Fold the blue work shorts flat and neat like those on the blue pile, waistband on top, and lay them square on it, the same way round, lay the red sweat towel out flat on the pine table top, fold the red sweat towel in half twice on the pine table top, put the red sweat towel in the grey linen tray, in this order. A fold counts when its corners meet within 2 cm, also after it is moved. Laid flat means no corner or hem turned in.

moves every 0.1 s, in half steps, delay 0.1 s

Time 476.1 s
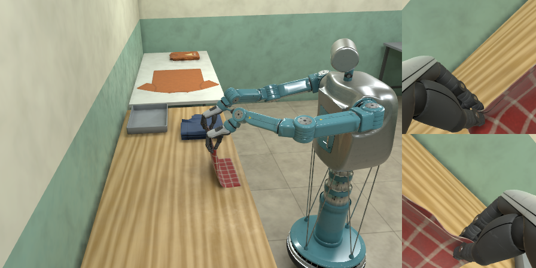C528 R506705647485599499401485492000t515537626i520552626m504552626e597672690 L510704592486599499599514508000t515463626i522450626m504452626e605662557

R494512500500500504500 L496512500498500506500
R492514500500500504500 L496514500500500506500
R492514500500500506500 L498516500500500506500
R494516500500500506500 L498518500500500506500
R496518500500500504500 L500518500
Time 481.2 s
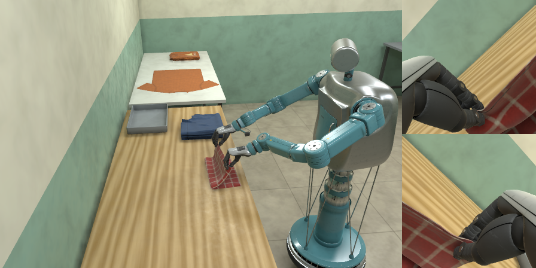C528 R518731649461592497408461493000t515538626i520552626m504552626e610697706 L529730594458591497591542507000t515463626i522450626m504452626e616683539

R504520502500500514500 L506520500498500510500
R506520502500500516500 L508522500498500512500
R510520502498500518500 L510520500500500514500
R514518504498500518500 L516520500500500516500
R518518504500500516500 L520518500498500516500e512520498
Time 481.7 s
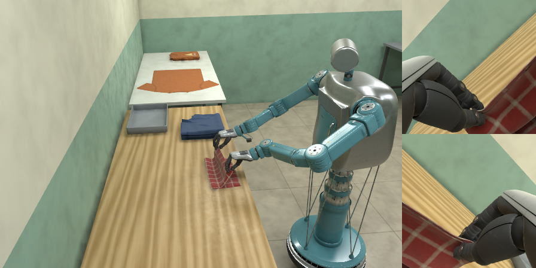C528 R520736649448585496415448493000t515538626i520552626m504552626e616704707 L531735594449586497586551506000t515463626i522450626m504452626e619689539

R520518502500502516500 L520516500498498516500
R520514502498500516500 L520516500498500516500
R518512502498500514500 L520514500498500514500
R516510502500500510500 L518510500500500512500
R510506500500500506500 L510506500
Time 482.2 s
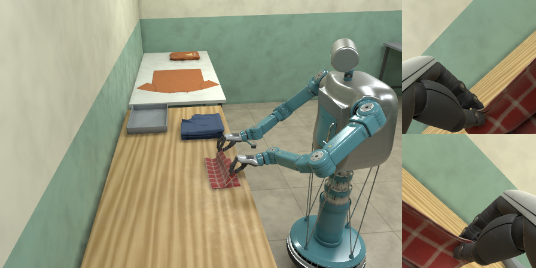C528 R524740650437578495423437494000t515538626i520552626m504552625e623710708 L536739595437578495578563506000t515463626i522450626m504452626e623694539

hold
hold
R504504500500500504500 L504504498498500504500
R510508500500500508500 L510508500498500508500
R514510502500500510500e512510504 L514512500500500510500
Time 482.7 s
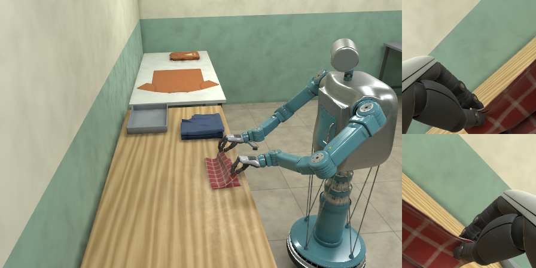C528 R526740650434575495425434494000t515538626i520552626m504552625e625711708 L537740595434575495575566505000t515463626i522450626m504452626e624696539

R516512502500500512500 L514512500500500512500
R518516504498500514500 L516516498498500516500
R520518502498500516500 L518518500498500516500
R520520502500502518500 L518520500498498518500
R520522502500502518500 L518520500500500518500
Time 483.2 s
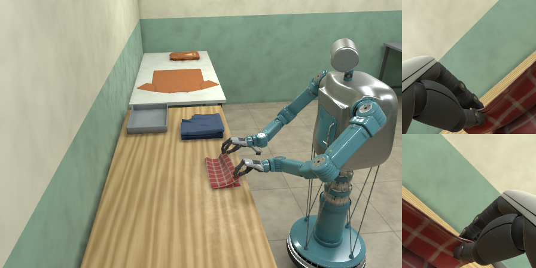C528 R530744650425566494434425495000t515538626i520552626m504551625e630715708 L541743595425566494566575505000t515463626i522450626m504452626e628701541

R518522504498500518500 L516522500500500518500
R518522502498500518500 L516522500498500516500
R514522502500500516500 L514522502498500516500
R512520502500500514500 L512520500498500514500e504514520
R510518502500500510500 L510518500500500512500
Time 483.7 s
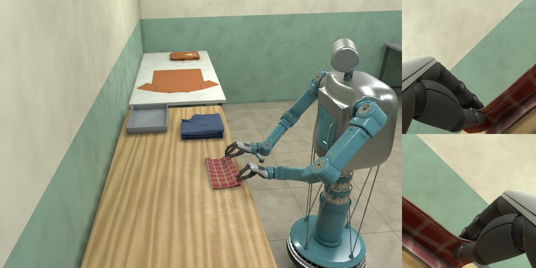C528 R535749650415553494447415496000t515538626i520552626m504551625e633718705 L545749595416553494553585504000t515463626i522450626m504452626e630707546

R508516502500500508500 L506514500500500508500
R504510500498500506500 L504510500
L502504500500500502500
R500500500500500500500
hold
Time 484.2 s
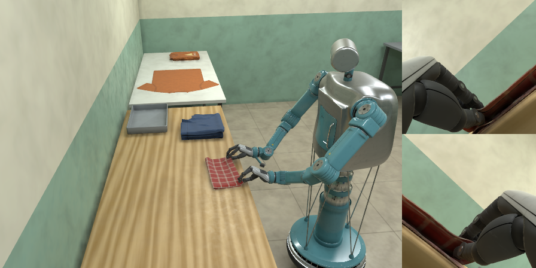C528 R536752650413548493452412497000t515538626i520552626m504551625e633719703 L546751595413548494548588504000t515463626i522450626m504452626e631708548

R498498502 L498498500
R492492500500500494500 L494492498500498494500
R484484500500500490500 L488484498500500490500
R480478500502500486500 L484480498500500488500
R476476498502500484500 L480478498500500486500
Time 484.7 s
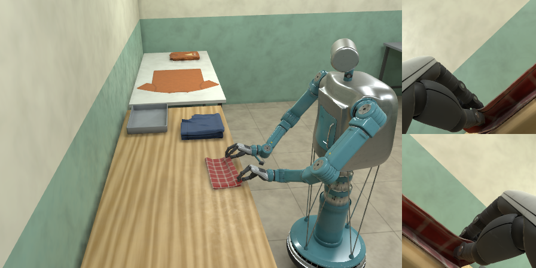C528 R533749650416554494446416496000t515538626i520552626m504551625e632718705 L544748595416554494553584504000t515463626i522450626m504452626e630706546

R474474500502500482500 L478474498500500482500
R472472500502500480500 L478474498500500480500
R470472500502500478500 L478472496502500480500
R470472498502500478500 L478472496502500478500
R470472500502500476500 L478474496500500476500e478466486
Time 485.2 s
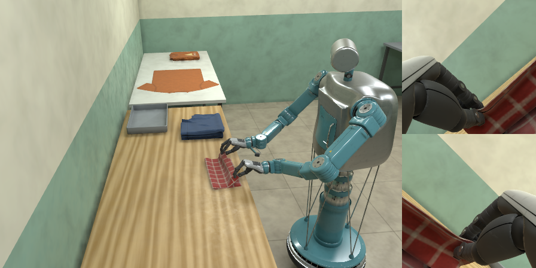C528 R526742650428569495431428494000t515538626i520552626m504551625e627714706 L538742595427568495568573505000t515463626i522450626m504452626e626700541

R470474500500500476500 L478474498500500476500e476464490
R468474500502502476500 L476474498502500478500e478466494
R468476500502502476500 L476476496502500478500
R472476498502500476500 L476478496500500478500
R476478500502500478500 L478478496500500480500
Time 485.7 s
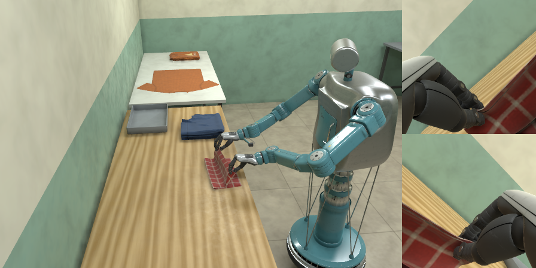C528 R519736649445583496417445494000t515538626i520552626m504552626e617705705 L533736594443582496582557506000t515463626i522450626m504452626e620691539

R482478502502500480500 L482478496500500482500
R488480502502502482500 L486476498500500482500
R492482502502502484500 L490476498500498486500
R494484502502500488500 L492480498500498488500
R496490502500500494500
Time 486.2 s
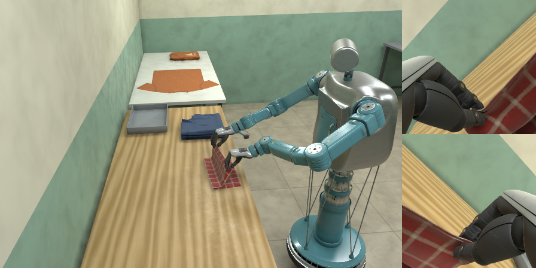C528 R516731648458591497409458493000t515538626i520552626m504552626e611698704 L530730594456590497589545507000t515463626i522450626m504452626e617684539

L498496498500500498500
hold
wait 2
R502506502 L502506498
R504512502500500502500 L502512498
R504516502500500504500 L504516498
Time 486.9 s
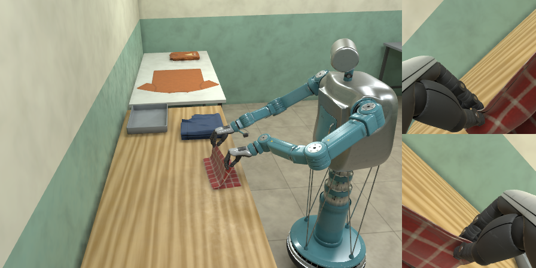C528 R516731649459591496409459493000t515538626i520552626m504552626e611699704 L530730594456590497590544507000t515463626i522450626m504452626e617684539

R504514504500500506500 L504516500500500502500
R504514504500502508500 L504514500500500506500
R504512502500502510500 L506514498498500510500
R506512502500500510500 L508514498498500512500
R506512502500500512500 L510516498498500512500e508512498
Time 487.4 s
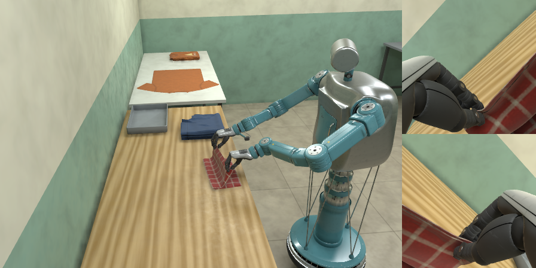C528 R517734649453588496412453493000t515538626i520552626m504552626e614702704 L531734594452588497587548506000t515463626i522450626m504452626e619688539

R508514502500500512500 L512516498498500512500
R512514502500500512500e516516508 L516514498500498512500
R516514504500500514500e518516510 L518514500500498512500
R518516504500500514500 L520514500498500514500
R520516502498500514500 L520514498498500514500
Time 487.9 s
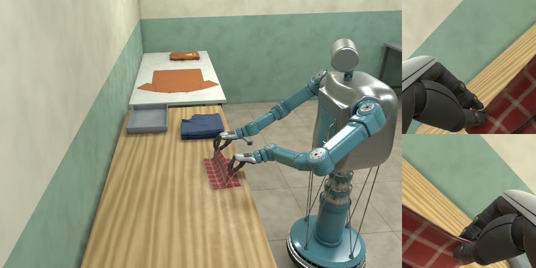C528 R520737649443582496418443493000t515538626i520552626m504552626e619707706 L534737595442582496581558507000t515463626i522450626m504452626e622692539

R520514502498502514500 L518514498498500514500
R518514504500502514500 L516516498498500514500
R518516504500500514500 L514516498498500514500
R518516502498500516500 L514516498500500514500
R518516502498500516500 L512514498500500514500
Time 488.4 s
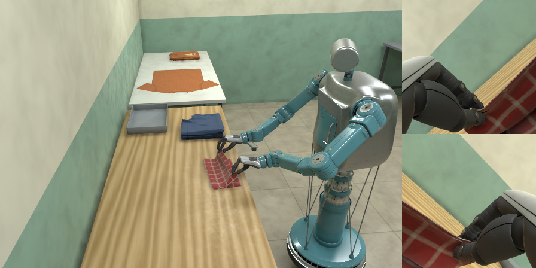C528 R525741650433574495426433494000t515538626i520552626m504552626e626713706 L538740595432574495573568505000t515463626i522450626m504452626e625697539

R516516502500500514500 L512516498498498514500
R516516502500500514500 L512516500498498514500
R516516502500500514500 L512516500498500514500
R514514502498500514500 L510516500498500514500
R514516502498500514500 L510516498500500514500
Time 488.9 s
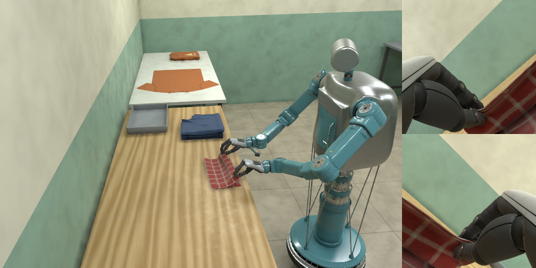C528 R529744650424565494436424495000t515538626i520552626m504552625e631717705 L541744595424564494564577505000t515463626i522450626m504452626e628702542

R512516502500500512500 L510516500500500512500
R512516502500500512500 L508516500498500512500
R510516500498500512500 L508514500498500512500
R508514500498500510500 L508514498500500510500
R508512500500500510500 L508514500500500508500
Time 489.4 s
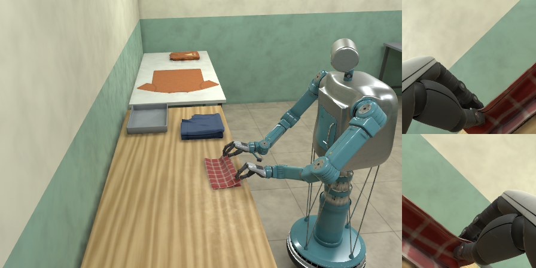C528 R531748650417555493445417496000t515538626i520552626m504551625e633718704 L543747595417556494555583504000t515463626i522450626m504452626e630706545

R508514502500500508500 L506514500500500508500
R506512502500500508500 L506514500498500508500
R506512500500500506500 L506512500498500508500
R506510500500500506500 L504508500500500506500
L502504500
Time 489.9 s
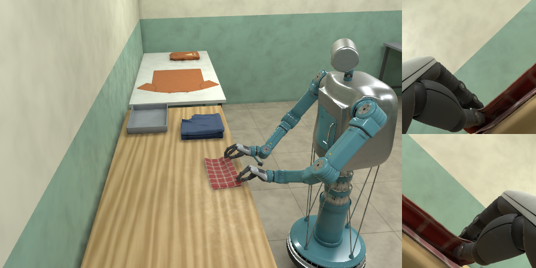C528 R533751650413549493451413496000t515538626i520552626m504551625e633719702 L544751595413549494549587504000t515463626i522450626m504452626e631709549

L502502500
hold
hold
R498496500i500488495 L498496498m501506497
R498494500t501513495i500494497m500499498 L498494498t501487495i498504498m500501498e492492496
R498492502t500500498i501507501m500508500 L498492498t500500498i499491501m500489500
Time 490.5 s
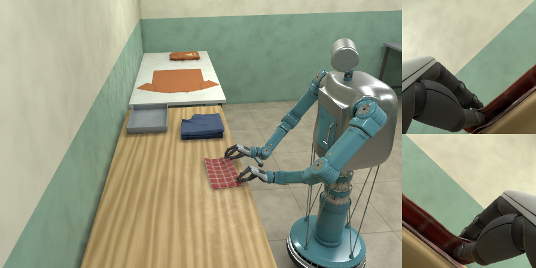C528 R533751650413548493452413496000t515538626i521552626m504552625e633719702 L544750595413549494549587504000t515463626i522450626m504452626e631708548

R498494502t500491499i500509499m500512500 L498492500t500509499i499486500m500485500
R498496500t500489499i500513499m500513500 Lt501510499i500484500m500487499
R498496498m500508500 L500496500i500488498m500491499
R500496498i500505500 Lt500504500i500494499
R502498500t500499500 L500498500i500499500
